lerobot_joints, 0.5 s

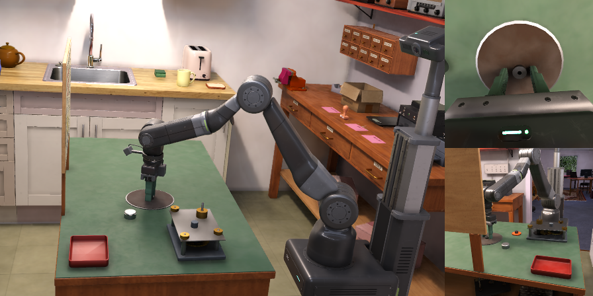R joints 17 50 62 0 67 -1, 626 -246 18, 0 0 -100, -28 -96 0, 41. Torso joints 410. Base. Camera 733 1509 798, -18 -93 -32, -98 15 10
{"j1.pos": 17.5, "j2.pos": 49.9, "j3.pos": 62.4, "j4.pos": 0.0, "j5.pos": 67.4, "j6.pos": -1.1, "grip.pos": 37, "t1.pos": 410.1, "forward.pos": 0.0, "left.pos": 0.0, "turn_left.pos": 0.0}

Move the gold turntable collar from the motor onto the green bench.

{"j1.pos": 16.5, "j2.pos": 46.6, "j3.pos": 63.6, "j4.pos": 0.0, "j5.pos": 69.6, "j6.pos": -0.1, "grip.pos": 45, "t1.pos": 410.1, "forward.pos": -0.2, "left.pos": 0.0, "turn_left.pos": 0.0}
